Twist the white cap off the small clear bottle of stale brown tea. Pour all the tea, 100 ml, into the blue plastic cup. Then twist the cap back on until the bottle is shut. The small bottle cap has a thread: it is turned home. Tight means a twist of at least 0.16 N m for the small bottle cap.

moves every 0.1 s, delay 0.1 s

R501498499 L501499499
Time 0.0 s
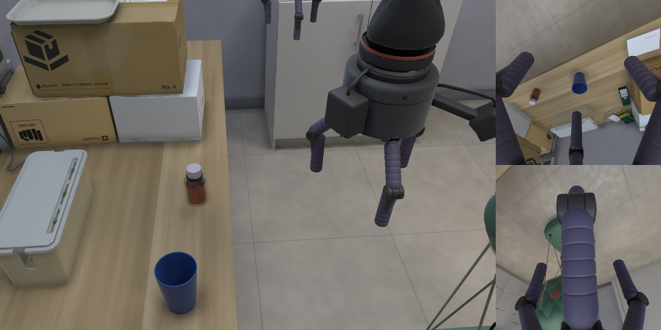C540 R524598479500600500495500600102e607510463 L530584340500600500505500400102e611500315

R499501498499500501500
R496505495497499502478
R489514490494497505500
R480525484490495509500
R470537478485492514500
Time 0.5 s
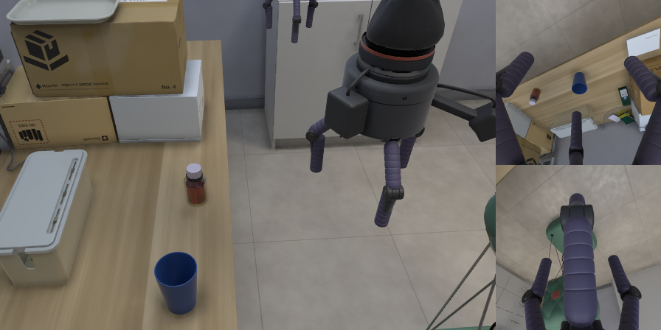C540 R522601478497600496494504600080e605512464 L530584340500600500505500400102e611501315

R460548471481490518500
R454555467478489521500
R450560465477489524500 L502498499
R448562464476489526500
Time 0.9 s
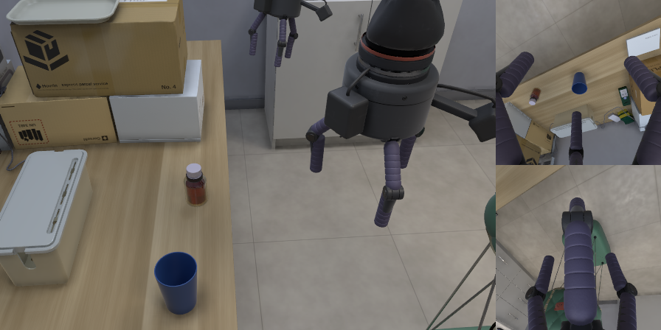C540 R508619468479594472479523595080e597522467 L530584340500600500505500400102e611501315

R448562464477490527500
R450562465479491526500
R453560466481493524500
R459558468485495520500 L501499499
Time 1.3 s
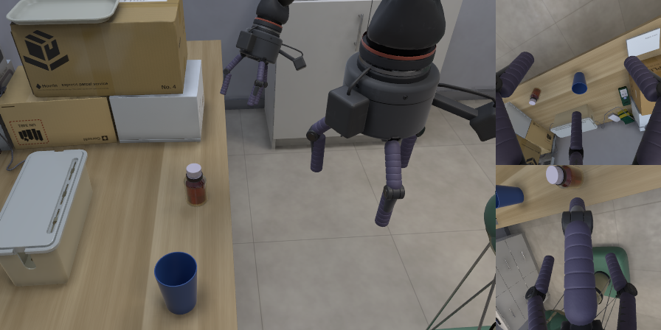C540 R493636459462579451463535586080e586542471 L530584340500600500505500400102e611500315

R466555470488496516500
R474548474
R481541478496499507500
R487531483
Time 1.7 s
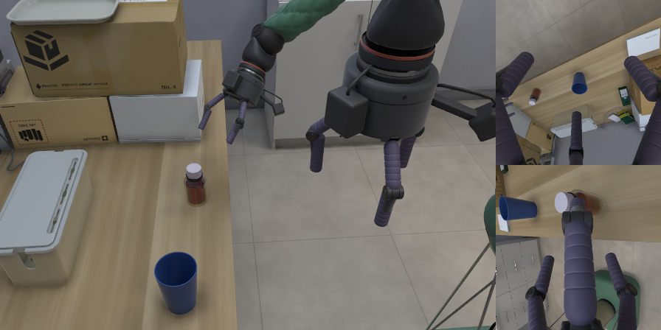C540 R483653450454566441453539579080e579562469 L530584340500600500505500400102e611500315

R492521487
R495512492
hold
hold
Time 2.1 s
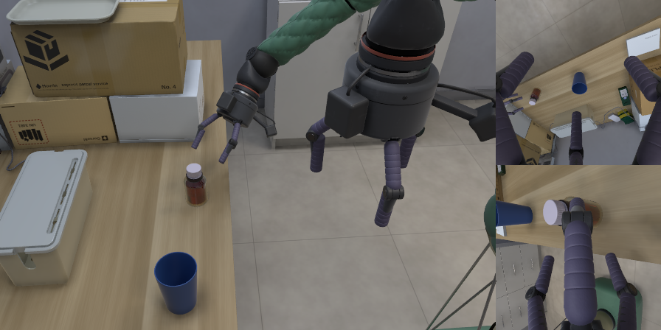C540 R479661447452564440452538579080e577568467 L530584340500600500505500400102e611500315

hold
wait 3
R502497499
R502496499
hold
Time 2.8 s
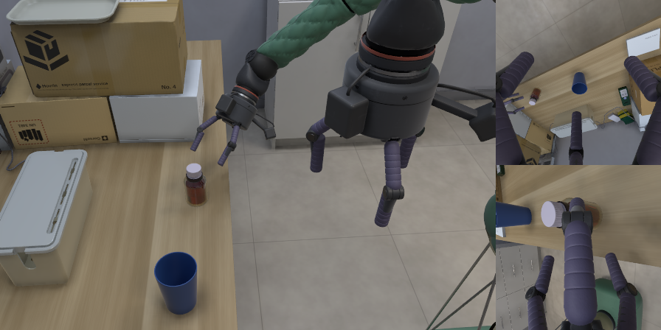C540 R479661446452564440452538579080e577568467 L530584340500600500505500400102e611500315

hold
hold
R500501496
R497504493
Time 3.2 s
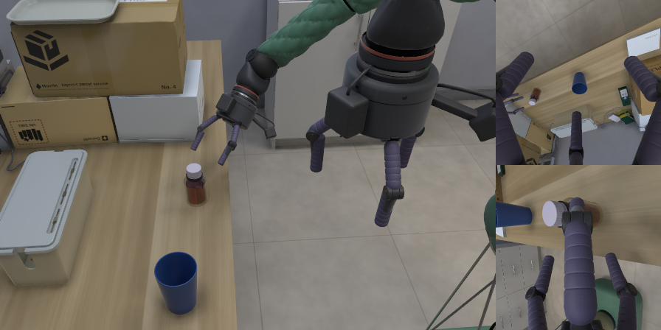C540 R479661446452564440452538579080e577568467 L530584340500600500505500400102e611500315

R493510488
R488515484
R486518482
R486519481
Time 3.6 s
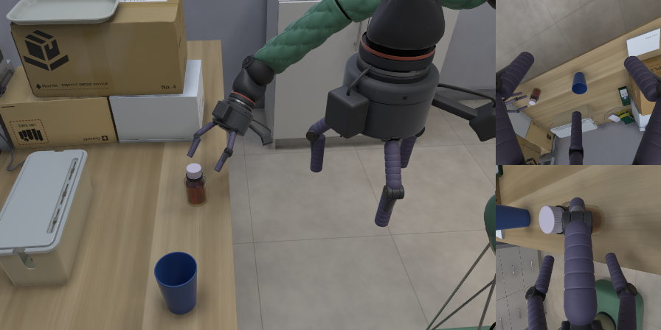C540 R476665443452564440452538579080e574573464 L530584340500600500505500400102e611500315

R489517483
R491514486
R494510489
R496506492
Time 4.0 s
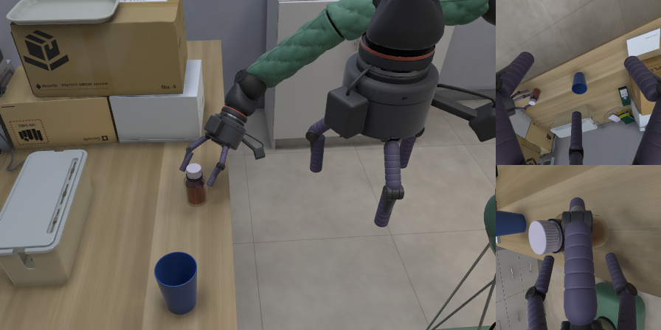C540 R472670438452564440452538579080e572581460 L530584340500600500505500400102e611500315

hold
hold
hold
R501498499500500500460
R501498499500500500460
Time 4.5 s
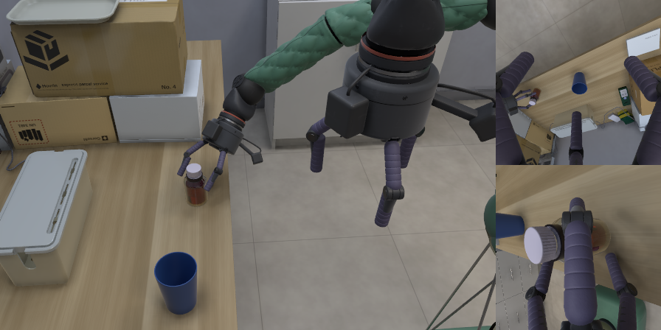C540 R471671437452564440452538579080e572582459 L530584340500600500505500400102e611500315

R501498499500500500460
hold
hold
R502498499500500500460
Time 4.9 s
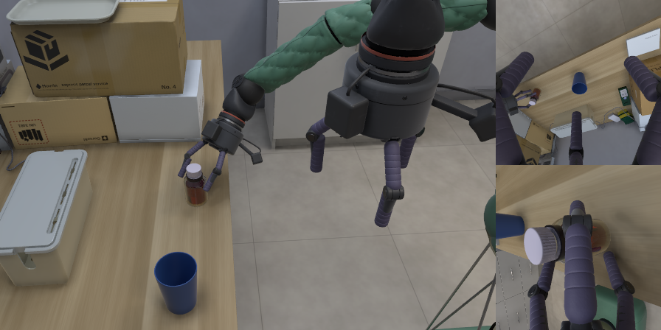C540 R471671437452564440452538579060e572582459 L530584340500600500505500400102e611500315

R501498499500500500460
R502498499500500500490
R501498499500500500490
R502498499500500500490
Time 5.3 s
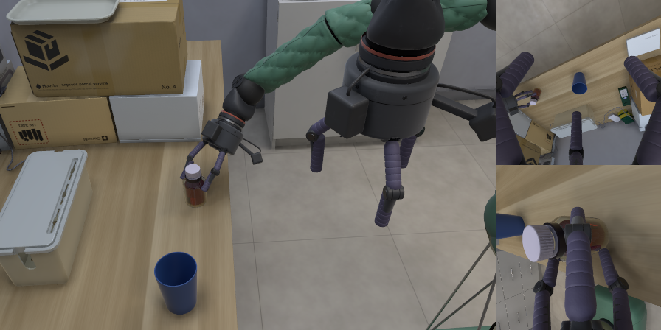C540 R471671437452564440453539579060e572582459 L530584340500600500505500400102e611500315

hold
hold
hold
hold
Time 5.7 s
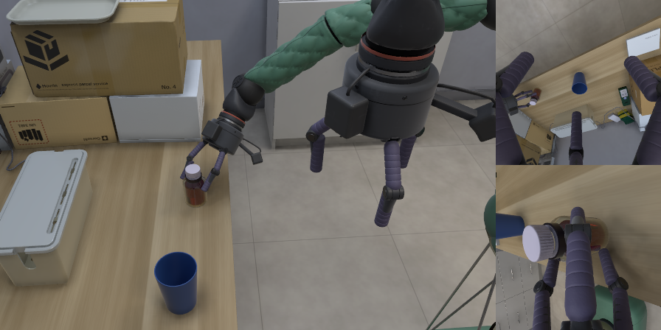C540 R471671437452564440453539579060e572582459 L530584340500600500505500400102e611500315

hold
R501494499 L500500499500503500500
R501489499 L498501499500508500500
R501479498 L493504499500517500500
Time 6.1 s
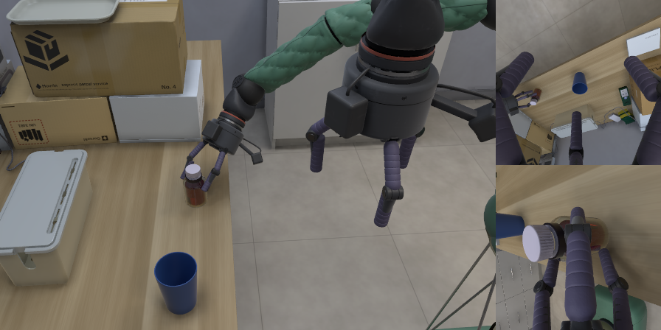C540 R471671437452564440453539579060e572582459 L529585340500600500502500400102e611501315

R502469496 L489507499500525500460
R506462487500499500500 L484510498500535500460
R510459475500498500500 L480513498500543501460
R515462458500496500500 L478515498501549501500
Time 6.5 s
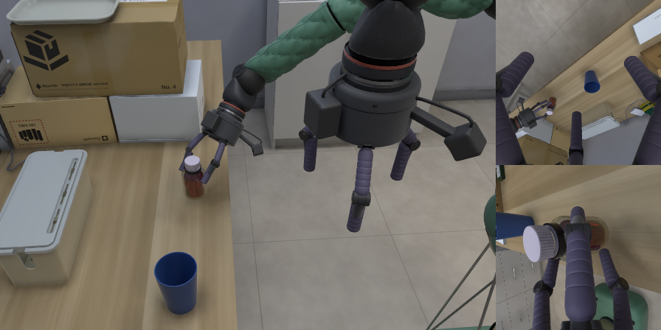C540 R472661434452564440452538579061e572571460 L525588340501600500470500405102e606503316

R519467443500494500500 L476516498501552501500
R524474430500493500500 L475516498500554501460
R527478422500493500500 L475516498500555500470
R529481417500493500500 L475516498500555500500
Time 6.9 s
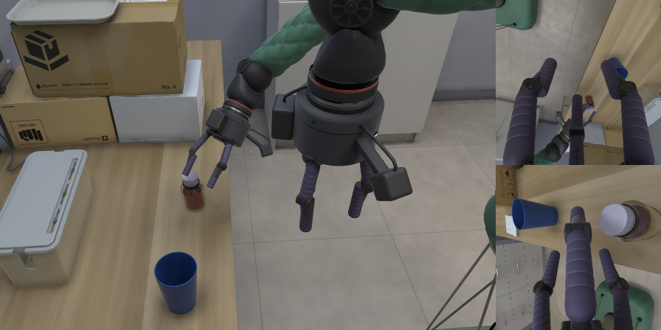C540 R478653415456564437447538576060e573558453 L517593340500600500423500436048e599509318

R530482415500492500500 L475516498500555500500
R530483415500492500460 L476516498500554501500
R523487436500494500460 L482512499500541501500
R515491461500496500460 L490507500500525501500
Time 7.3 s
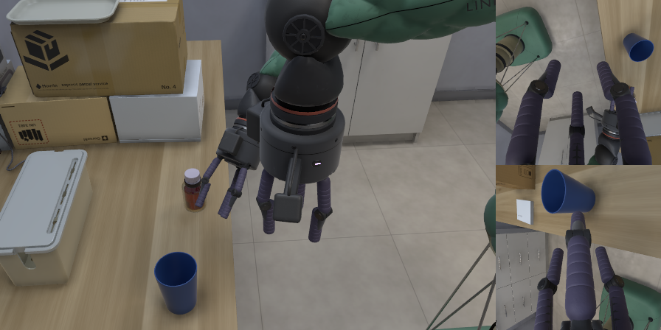C540 R485648389461564434442538572049e574550443 L509598339501600500401501487048e592515320

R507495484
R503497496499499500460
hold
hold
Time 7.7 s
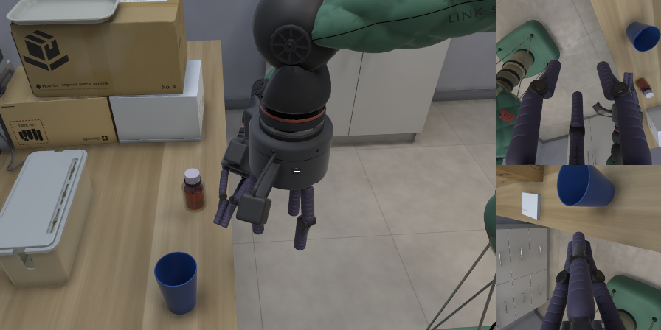C540 R487647385462564433441538571002e574549441 L508599340500600500400500496048e591516320

R501498501500500500540
R501499506500501500540
R500500514500501500540
R498502529500502500540
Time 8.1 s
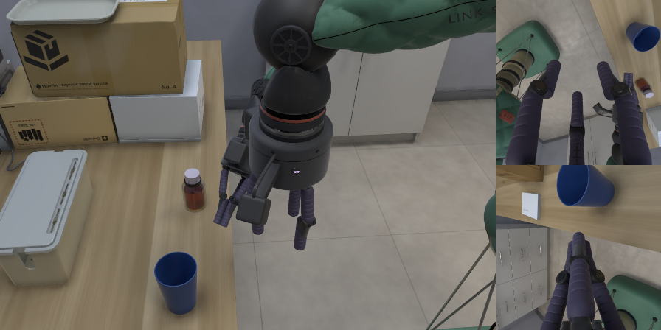C540 R487647388462564434441539571011e574549442 L508599339500600500400500496048e591516320

R496503545500503500540
R494505560500504500540
R494506570500505500540
R493507576500506500538
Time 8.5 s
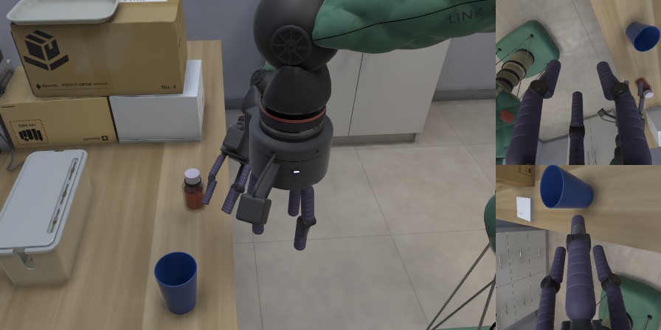C540 R485649403459564435444539573042e576551450 L508599339500600500400500496048e591516320

R493508578500506500500
R493508579500506500500
R492508578501506500500
R492511570501506500500
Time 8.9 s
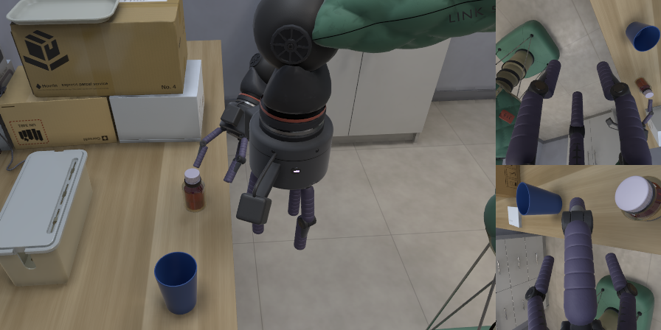C540 R483652427455564437448539576080e578556460 L508599340500600500400500496048e591516320

R491514558
R491518539500504500500
R491520522
R492518507
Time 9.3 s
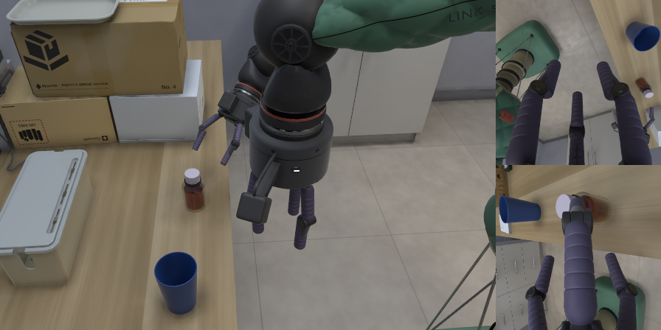C540 R480657442453564439452539579080e577564466 L508599340500600500400500496048e591516320

R494514499
hold
R499503497
hold
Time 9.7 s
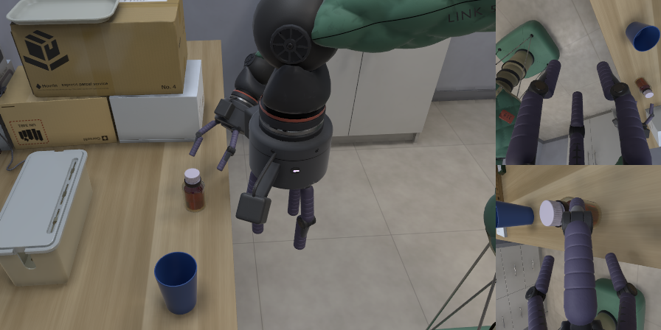C540 R479661442453564440452539579080e576568465 L508599340500600500400500496048e591516320

hold
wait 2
R499500496
R497503493
R493508488
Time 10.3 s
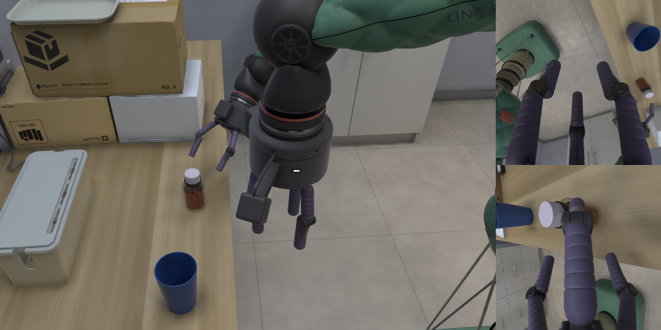C540 R478662442452564440452539579080e576569464 L508599340500600500400500496048e591516320

R489513484
R487516481
R487517481
R488515483
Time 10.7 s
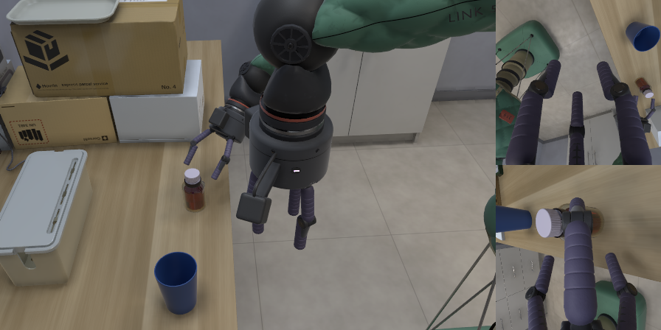C540 R475666438453564440452539579080e573576461 L508599340500600500400500496048e591516320

R491512486
R494509489
R496505493
R498502495
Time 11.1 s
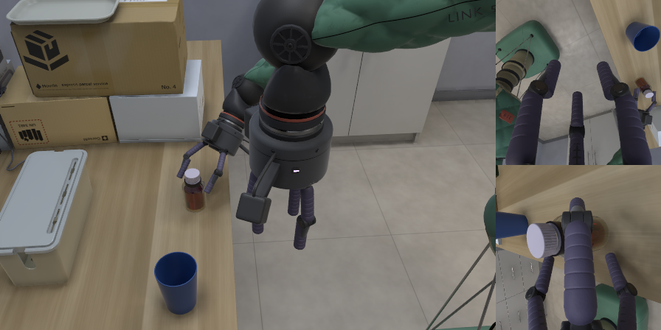C540 R471671434453564440452539579080e572582457 L508599340500600500400500496048e591516320

hold
hold
R502499499500500501460
R502498499500500501460
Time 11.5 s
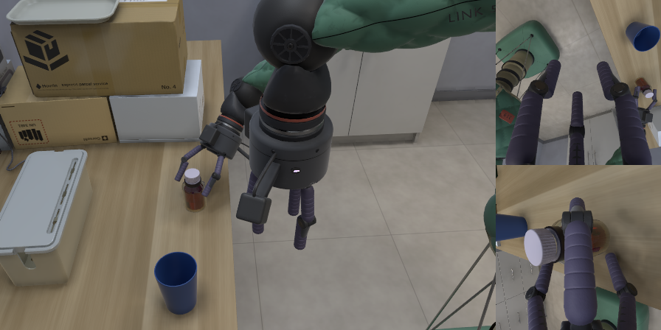C540 R470671433452564440452538579080e571582457 L508599340500600500400500496048e591516320

R502498500500500500460
hold
hold
R501498499500500500460
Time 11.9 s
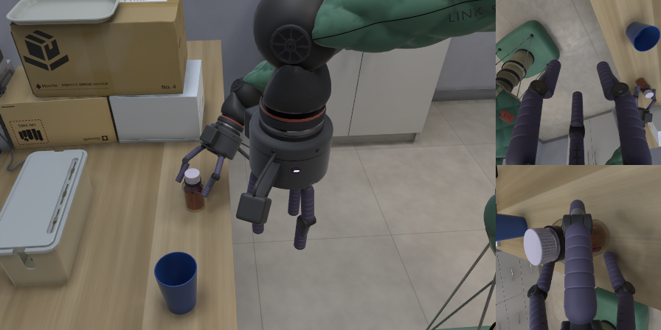C540 R470671433452564440452539579060e571582457 L508599340500600500400500496048e591516320

R501498499500500500490
R501498499500500500490
R501498499500500500490
hold
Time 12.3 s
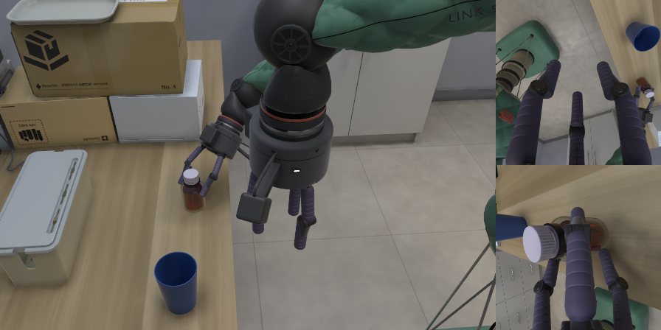C540 R470671433452564440452539579059e571583457 L508599340500600500400500496048e591516320

hold
hold
hold
hold
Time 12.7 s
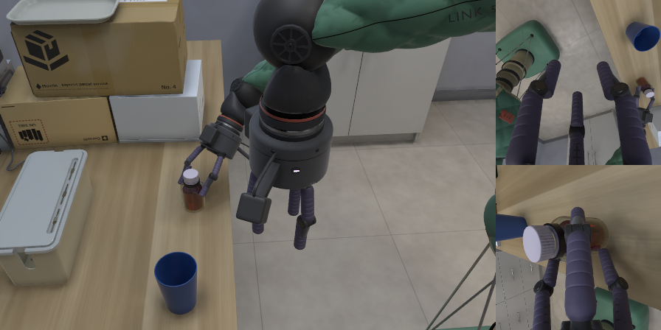C540 R470671433452564440452539579059e571583457 L508599340500600500400500496048e591516320

hold
hold
R502495499 L501499499500502500500
R502490499 L500499499500504500500
R502480498 L499500499500508500500
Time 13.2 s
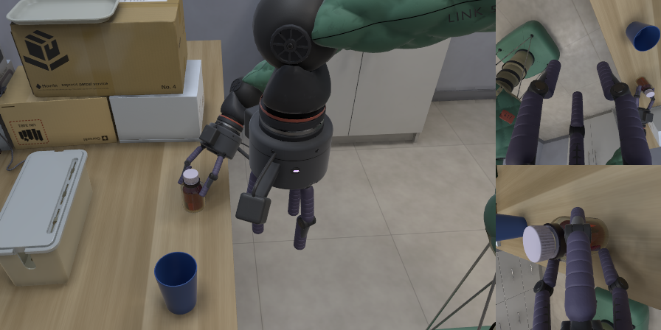C540 R471671433453564440452539579059e571582457 L508599340500600500400500498048e591516320

R503470496 L497501499500512500500
R505462488500499501500 L496503499500517500500
R509459477500498500500 L494504499500522500500
R514462462500496500500 L492505499500528501500
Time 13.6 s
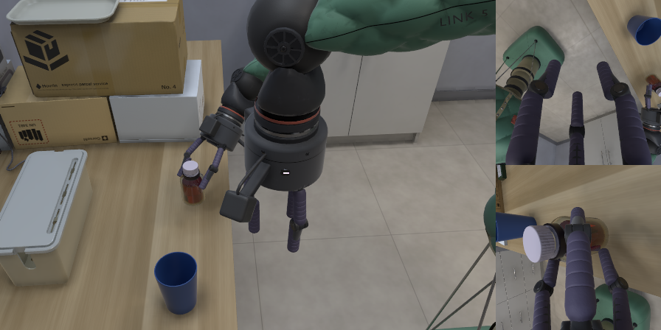C540 R471662430452564440452538579059e572572457 L506600340501600500401501514048e590518321

R519466448500495500500 L490506499500532501500
R524472434500494500500 L489507499501535501500
R527477426500493500500 L489508499500536500500
R530480420500492500500 L489508499500536500500
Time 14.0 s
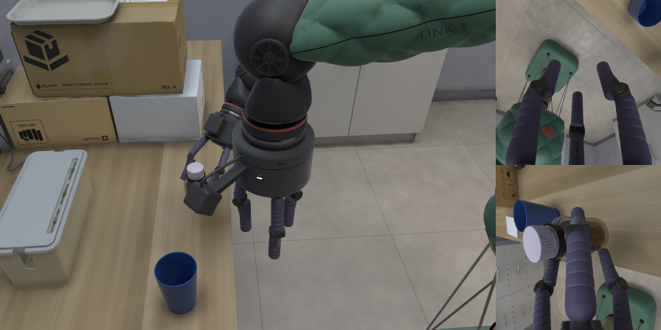C540 R478652409456564437447538576059e573559451 L502603340500600500414500552048e587521322

R531482418500492500500 L490510499500535500500
R531482417500492500500 L491513499500532500500
R531482417500492500500 L493516499500530500500
R531482417500492500500e500482461 L495520500500526501500
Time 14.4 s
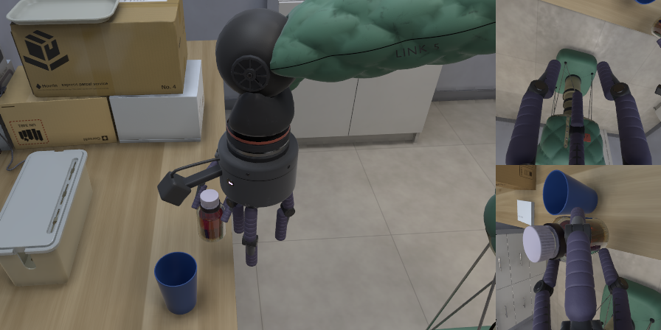C540 R485648387461565434442538572059e574551441 L499607340501600500434501575048e583526323

R531482418500492500500e500485460 L497522500500523501500
R530483419499492500500e499487460 L499523500500519500500
R529483422499493500500 L501523500500515500500
R526484430499494500500 L501519500500511500500
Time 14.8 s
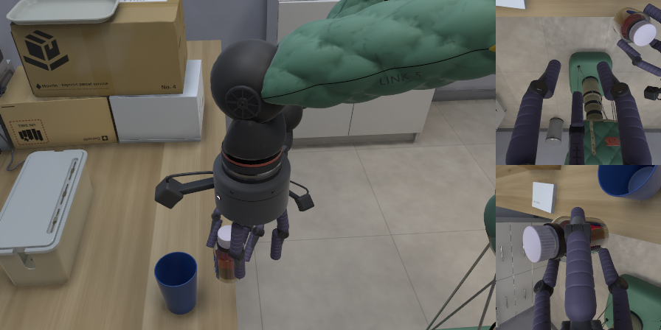C540 R493643361467564431436538567059e575545429 L498614340501600500453500588048e581529323

R523487441500495500500 L501515500500509500500
R518490456500496500500 L501511500
R513492470500497500500 L501507500499504500500
R507494483 L501504500
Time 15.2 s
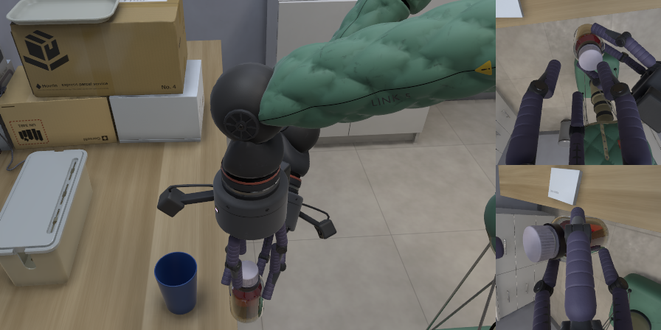C540 R499640344470565430433538563059e576543420 L498619339501600499460501592048e580531323

R504496492
hold
hold
hold
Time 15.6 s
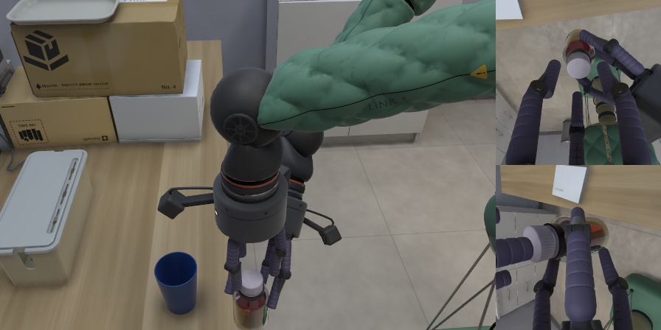C540 R499640343471565430433538563059e576543419 L498620339501600499461501592048e580531323

hold
hold
L502497501
R501498502 L503496501
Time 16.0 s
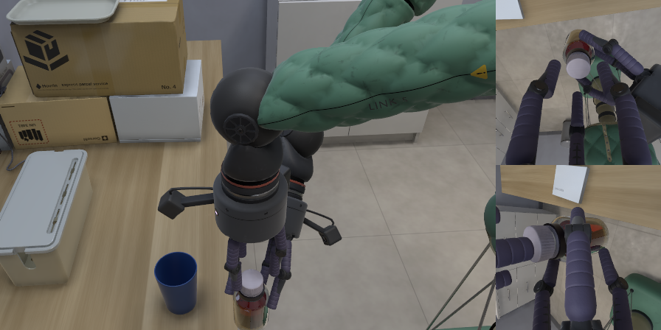C540 R499640343471565430433538563059e576543419 L498620339501600499461501592048e580531323

hold
hold
hold
hold
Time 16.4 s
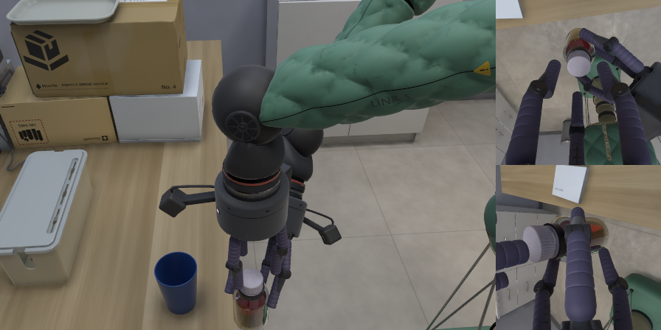C540 R499640343471565430433538563059e576543419 L498619340501600499461501592048e580531323

L501502500
L500506500
L500513500501500500500
L499517500
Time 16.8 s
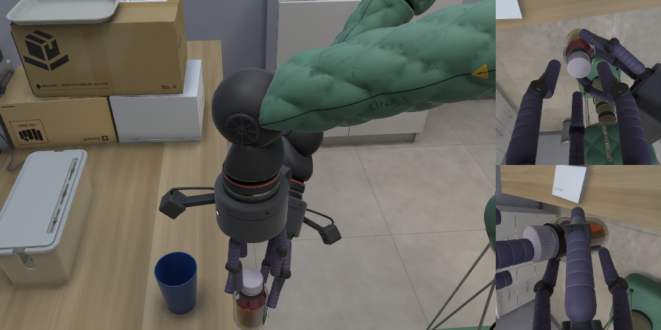C540 R499640343471565430433538563059e576543419 L498622340501600499461501592048e580532323

L499517500
L499514501
L500509501
hold
